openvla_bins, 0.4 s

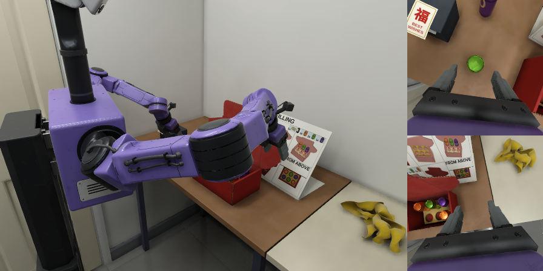R 234 51 894, 38 65 66, 63 34 -70, 58. L -142 10 1337, 26 65 71, 81 26 -53, 79. Base. Camera 1565, 1 -90 -43

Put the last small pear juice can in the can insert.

128 128 128 128 128 128 157 133 140 141 128 128 128 214 128 128 128
